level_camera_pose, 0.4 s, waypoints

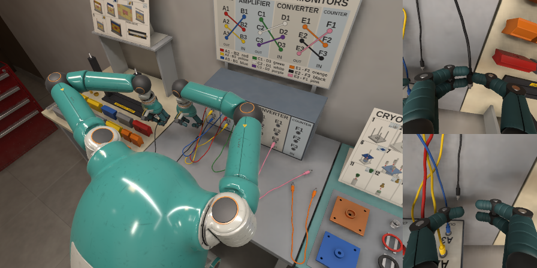R -127 787 772, 2 99 12, -90 -4 43, 18, tips 0 -18 130, 12 17 131, -12 17 130. L -266 760 777, 5 99 11, -93 0 38, 4, tips 0 11 129, 12 -9 130, -12 -10 131. Base. Camera 868, -7 74 67, 100 10 0
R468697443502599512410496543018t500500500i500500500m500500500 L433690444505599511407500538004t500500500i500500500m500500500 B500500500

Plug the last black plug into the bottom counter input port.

R469708442503599512416496554018t500499501 L433690444505599511407500538000t500491494i500508495m500509495
